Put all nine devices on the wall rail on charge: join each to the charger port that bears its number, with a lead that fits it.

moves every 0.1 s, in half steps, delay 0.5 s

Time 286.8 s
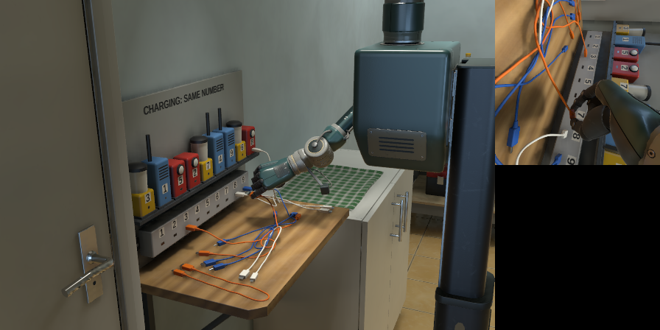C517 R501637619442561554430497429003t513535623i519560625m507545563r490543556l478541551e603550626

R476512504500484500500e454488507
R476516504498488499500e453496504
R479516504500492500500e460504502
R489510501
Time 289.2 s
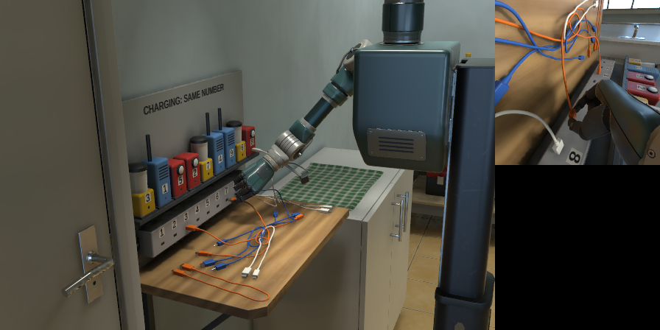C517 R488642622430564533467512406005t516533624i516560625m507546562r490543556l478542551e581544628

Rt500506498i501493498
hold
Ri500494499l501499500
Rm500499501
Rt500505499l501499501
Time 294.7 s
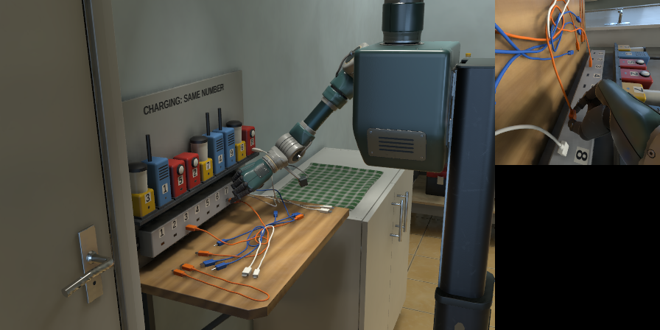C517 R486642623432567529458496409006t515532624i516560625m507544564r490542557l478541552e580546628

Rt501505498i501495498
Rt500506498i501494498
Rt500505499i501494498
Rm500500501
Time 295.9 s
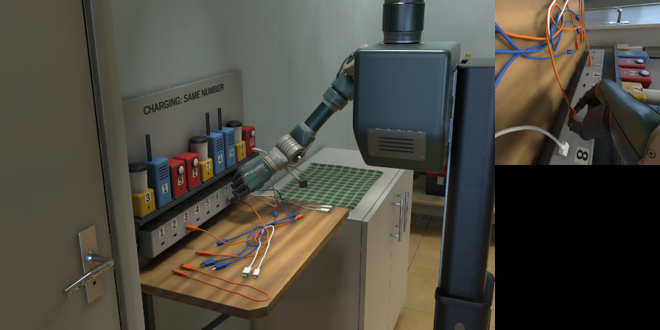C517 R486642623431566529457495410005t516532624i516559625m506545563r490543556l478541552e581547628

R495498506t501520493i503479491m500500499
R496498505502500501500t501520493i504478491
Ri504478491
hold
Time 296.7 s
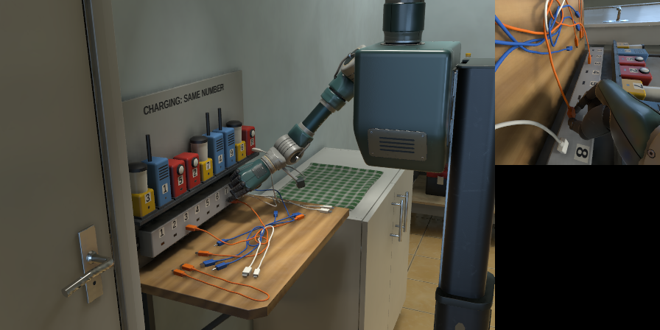C517 R484642624430566529457494410003t516534624i516559625m506545562r490543556l478542551e579548627

R488498506t505535483i503465479
Ri505465480
hold
Rm500500499
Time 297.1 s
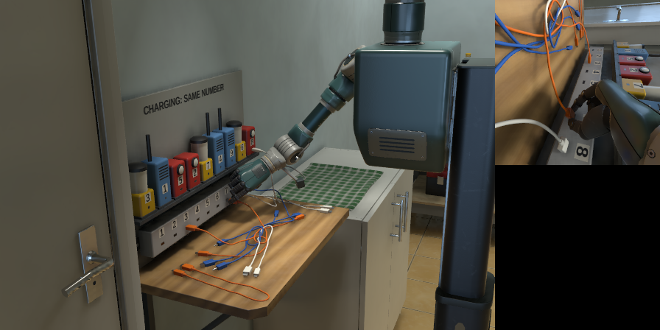C517 R484642625430566529457494410004t516534624i521559625m506545562r490543556l478542551e578548627

hold
R492500507
R495498503
R496498499
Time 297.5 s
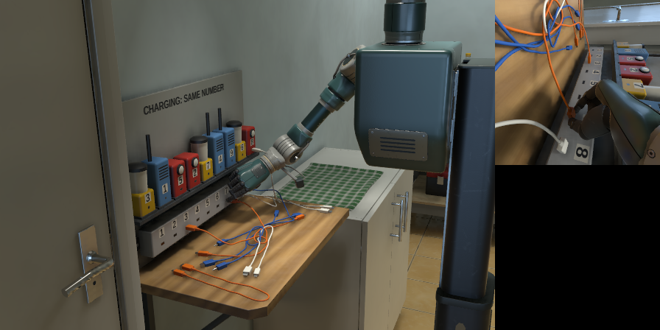C517 R484642625430566529457494410003t516534624i516559625m506545563r490543556l478542551e578548627

R492498501
R486498504
R486496504
R486496504
hold
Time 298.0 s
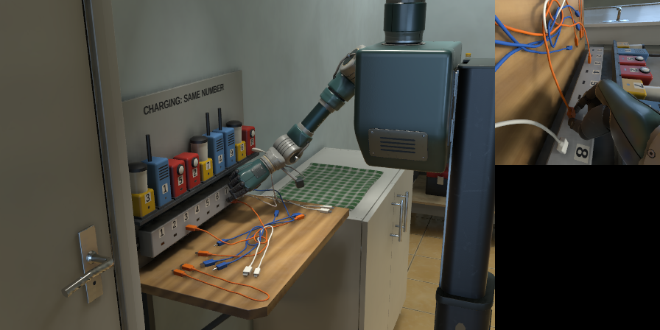C517 R484642624430566529457494410003t516534624i516559625m506545562r490543556l478542551e578548627

hold
R492498501
R494498498
R487498500
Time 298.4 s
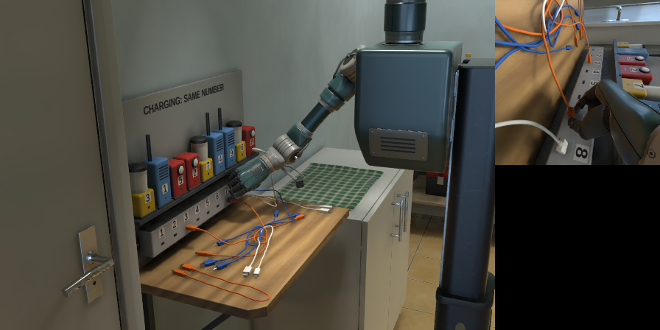C517 R483642624431566529457495410003t517534624i516559625m506545562r490543556l478542551e578548627

R483498502
R482498504
hold
hold
R494498501
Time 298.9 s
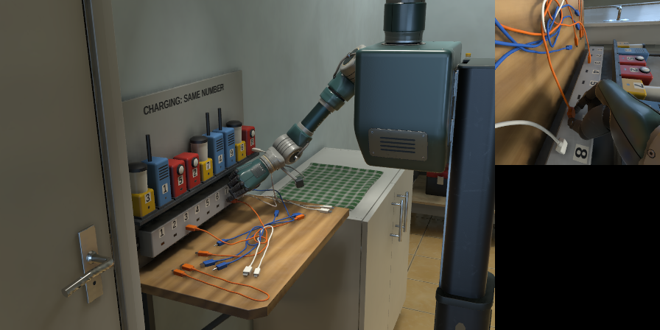C517 R483642624431566529457495410003t517534624i516559625m506545562r490543556l478542551e578548627

R500500497
R501500496
hold
hold
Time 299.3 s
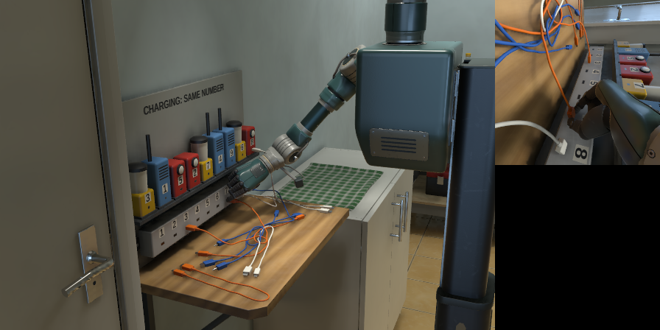C517 R483642624431566529457495410004t517534624i516559624m506545562r490543556l478542551e577548627

hold
R496498499500500500500
R495498503
R493498505
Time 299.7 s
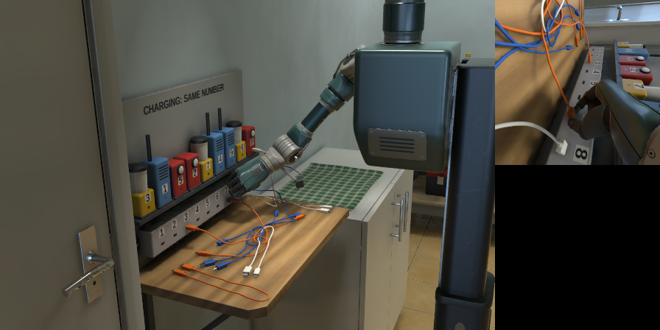C517 R483642624431566530457495410004t517533624i516559625m506545562r490543556l478542551e578548627

R491498505
R489500507
R487500510
R486500512
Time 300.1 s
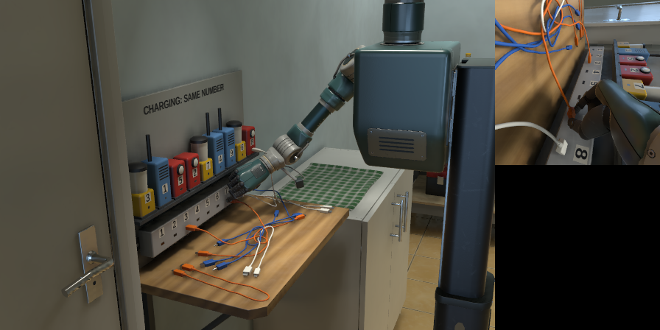C517 R483642624431566530457495410004t517534624i516559625m506545562r490543556l478542551e578548627

R483498512
R482500514
R479500514t503535482i507466481
hold
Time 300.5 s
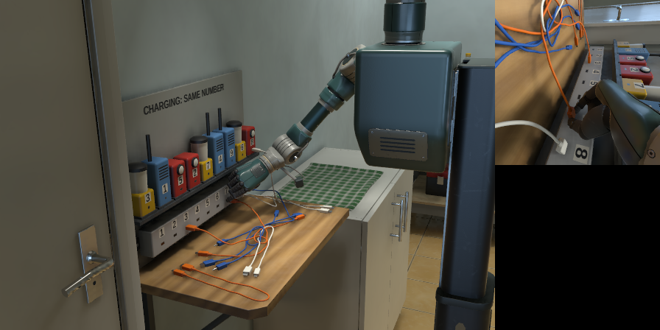C517 R483642624431566529457495410003t517534624i516559625m506545562r490543556l478542551e577548627

hold
R480500512
R479500511
hold
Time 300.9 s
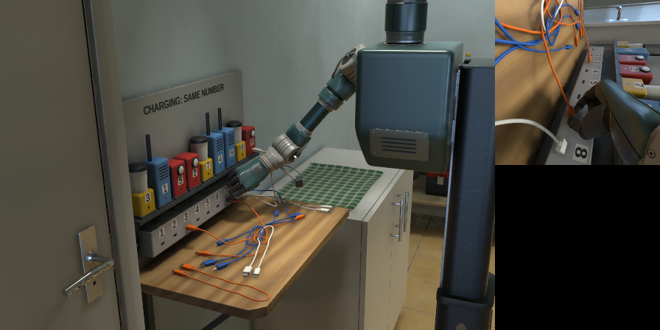C517 R483642625431566529457495410003t518534624i516559625m506545562r490543556l478542551e576547627

hold
R491500505
R501500498t501527488i505473487e522506502
R502500497t500510497i501490497
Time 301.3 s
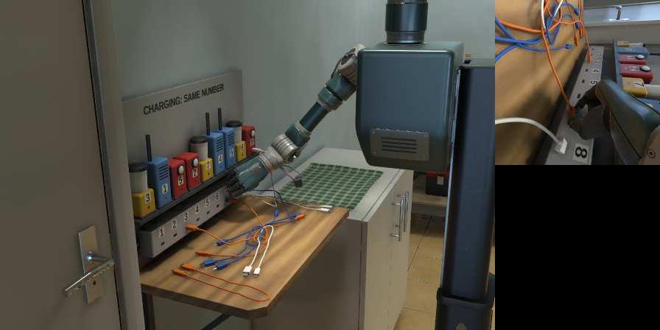C517 R482642625431566529457495410003t518534624i516559625m506545562r490543556l478542551e576547627

Rt501500500i500501500
Rt501499500
Rt501498500i501501500
Rt500498500i500502500
Rt500497500i500504500
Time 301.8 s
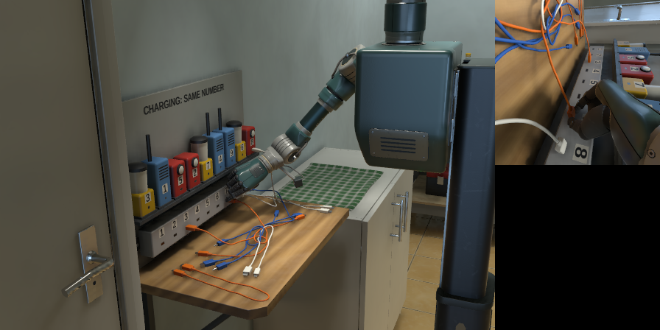C517 R483642625431566529457495410003t517534624i516559625m506545562r490543556l478542551e577548627

Rt500497500
hold
Rt500498500i500502500
hold
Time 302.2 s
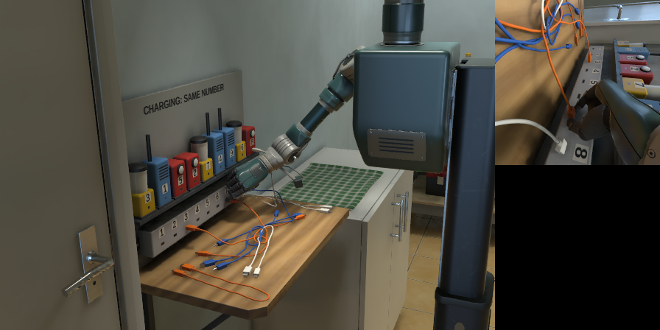C517 R482642625431566530457495410007t518531624i516561625m506545562r490543556l478542551e578548627

Rt500500499
Rt497501500i499501500m500498512r500497510l501497509
Rt498505499i500496499m500498511r500497509l501497508
Rt498499501i499500500m500499510r500498508l501498507
Rt499505499i500494499m500501501r500500501l500500501
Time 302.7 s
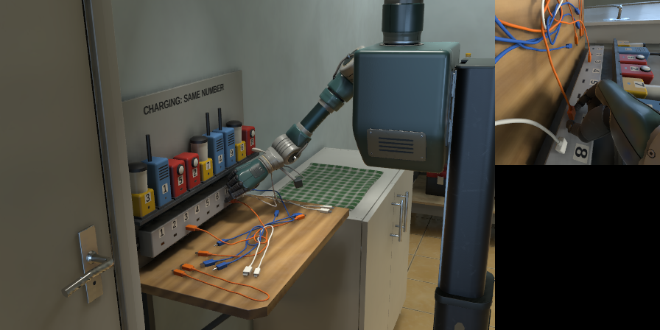C517 R482642625431566530457495410012t518528624i516565625m506545562r490543556l478542551e578548627

R502498497t500510497i501489497m500500497r500500497l500500498
Rt499497501i500502501m500500501r500500501l500500501
Rt499494502i499505502m500500502
Rt499493502i499506502r500500502
Rt499494501
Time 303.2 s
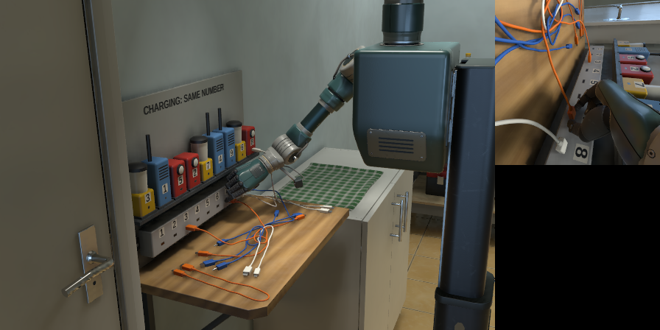C517 R483642625431566530457495410008t516531623i516564624m506543573r490540565l479539559e578548627

R502496497i500500499
R508492493i500499499
R516484490t499499500
R527476485t500502500
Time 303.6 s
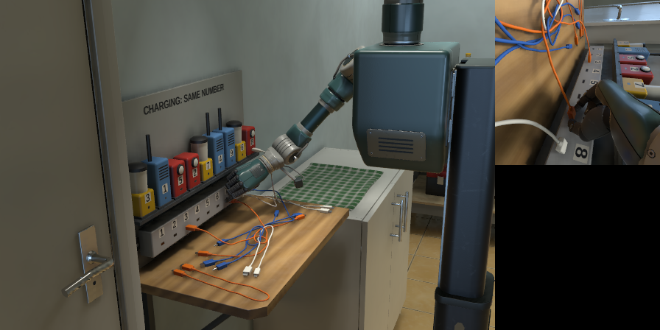C517 R483642625431566530457495410009t516530624i516564625m506543573r490540566l479539559e579548627

R526476487
hold
hold
R498500496
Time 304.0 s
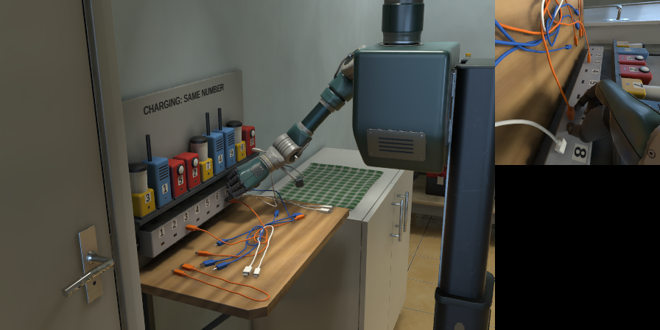C517 R483642624431566530457495410015t515525625i515566625m506543574r490540566l479539560e580548628

hold
R512496491t500498499i500503500
R532492482
R536494477506502502500t500498500
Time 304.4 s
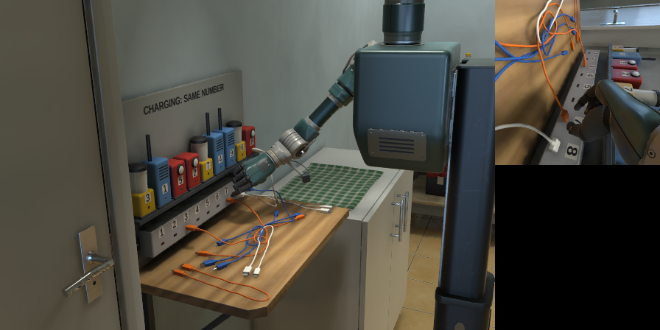C517 R488638623430565530457495410013t515526625i515566625m506543574r490540566l479539560e585545628

R525498481512504504500
R506504489510502503500
R486506502506500502500
R478504508
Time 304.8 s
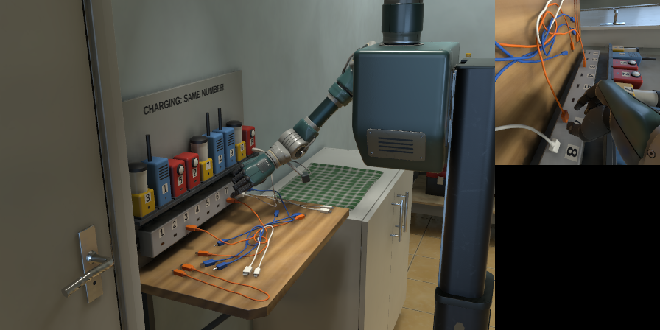C517 R488638622431566530457495410014t515526625i515566625m506543574r490540566l479539560e586545628

hold
R498498499
hold
hold
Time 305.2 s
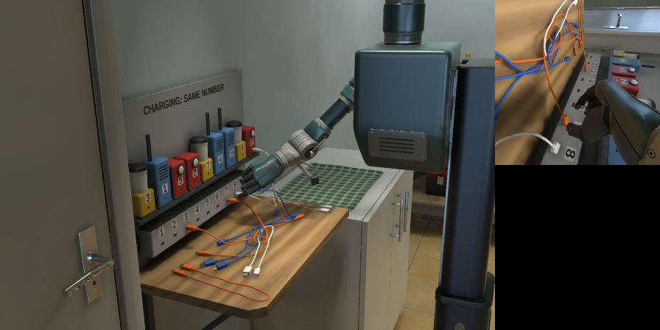C517 R493637619430562535455499411017t515524625i515569625m506543574r490540566l479539560e594547628

R488512503
R475522509
R477522507
R483514505
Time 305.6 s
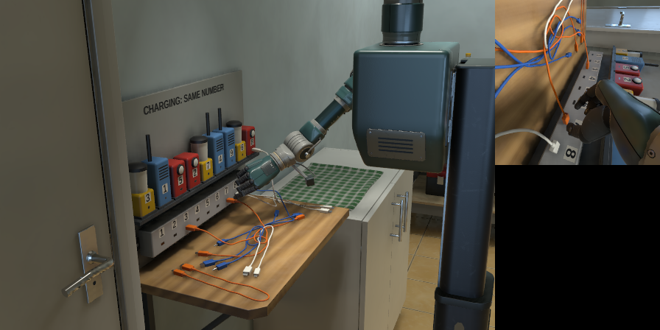C517 R490638621430562535455500410017t515524625i515569625m506543574r490540566l479539560e591548628

R490508503
R493504502
R497502500
hold
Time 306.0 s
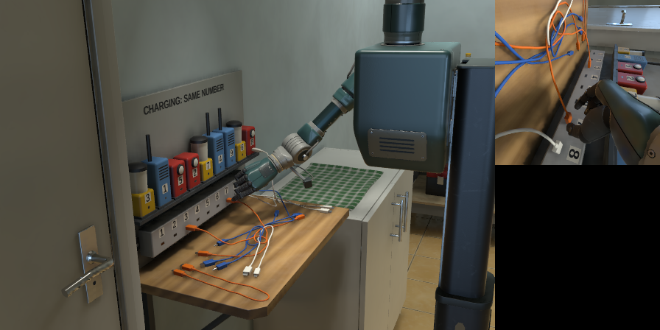C517 R488640622430562535455500410017t515524625i515569625m506543574r490540566l479539560e587549628

hold
Rt500506500i500496500
hold
Rt500506500i500496500
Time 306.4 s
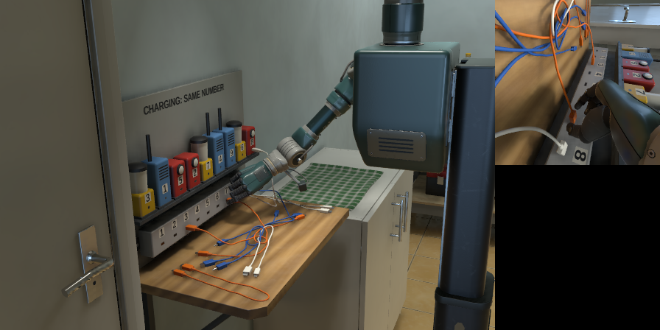C517 R485643623429562535455500410017t515524625i515569625m506543574r490540566l479539560e583551628

Rt500505500i500496500
Rt500505500i500496500
Rt500505500i500496500
Rt500500499i500495500
Rt500506498i500495499l500500499
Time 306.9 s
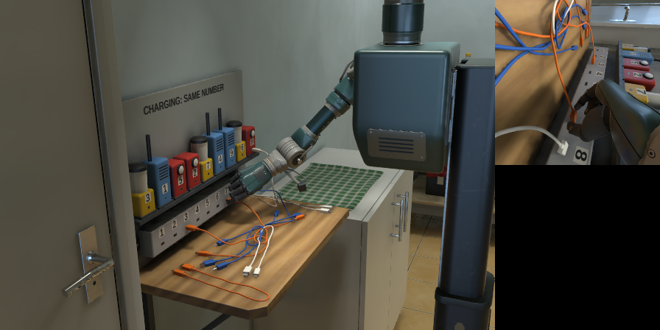C517 R485643623429562535455500410012t515528625i515566625m506543574r490540566l479539560e583551627

Rt501516495i502486495m500500498r500500498l500500498
Rt503525490i504478490m500500497r500500497l501500497
Rt503526490i505477490m500500497r500500497
Ri505476490m500500497r500500497l501501497
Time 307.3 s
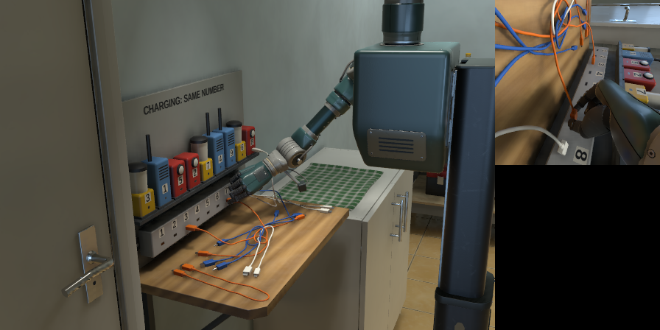C517 R485643623430562535455500410005t515533625i515563626m506543574r490540566l479539560e583551627

Rm500500497r500500497
R502502494501500498500t502526489m500500497r500500497l500500498
Ri505477490m500500497r500500497l500500498
hold
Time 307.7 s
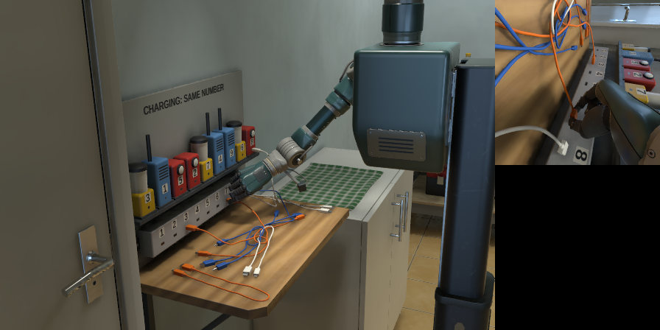C517 R485643624430562535455500410003t515535624i516561625m506544572r490540564l479539557e583551627

R499498502t507535483i507468483m500500497r500501498l500501498
R498498503502498501500t507537481i507466481m500500497r500501498l500501498
R495498506i507465481
R494496508t507537481m500501498r500501499l500501499
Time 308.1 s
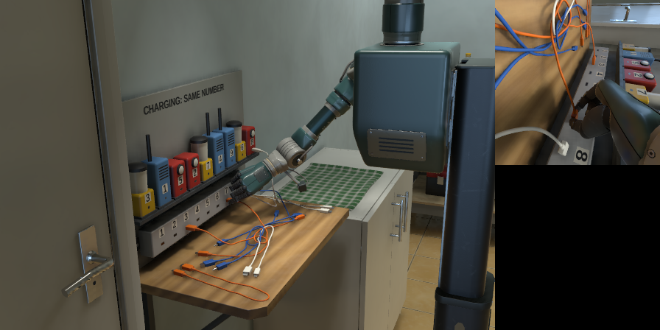C517 R485643623430562535455500411003t514535624i515561625m507544568r490540560l479539554e583551627

R490496510
R487498510
R487498510r499501499l500501499
R486496512
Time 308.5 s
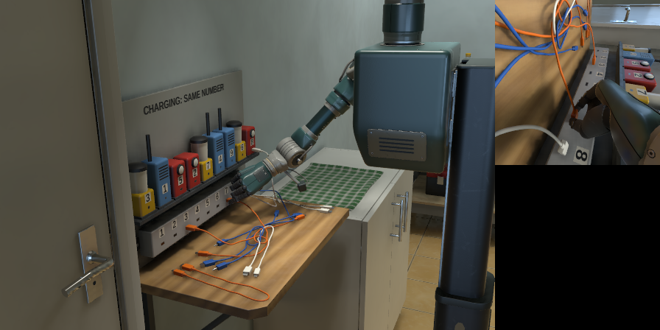C517 R485643624429562535456501410002t514535624i516560625m507544565r490541558l479541552e583551627

R484498510
hold
hold
R495498503
